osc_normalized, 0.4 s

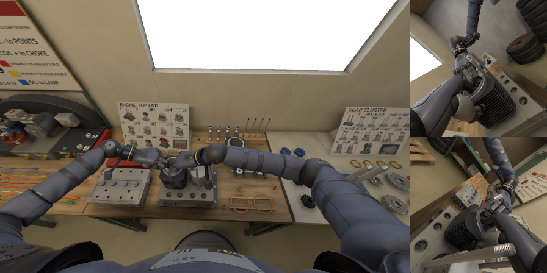R 413 106 175, 21 15 -97, -1 99 15, 10, tips 15 35 124, 24 62 125, 7 59 126, -10 43 56, -22 42 51. L 416 203 175, 6 -41 -91, 4 91 -41, 12, tips 15 -35 124, 23 -63 124, 6 -60 125, -10 -43 56, -22 -42 51. Base. Head 2 49. Camera 129 3 742, 65 2 -76, 3 -100 0

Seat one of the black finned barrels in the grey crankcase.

[0.005, 0.001, 0.030, 0.004, -0.005, -0.004, 1.00, 0.000, 0.000, 0.000, 0.000, 0.000, 0.000, 0.000, 0.000, 0.000, 0.000, 0.000, 0.000, 0.000, 0.000, 0.000, 0.012, 0.003, 0.028, 0.001, 0.005, 0.002, 1.00, 0.000, 0.000, 0.000, 0.000, 0.000, 0.000, 0.000, 0.000, 0.000, 0.000, 0.000, 0.000, 0.000, 0.000, 0.000, 0.000, 0.000, 0.000, 0.000, 0.000]
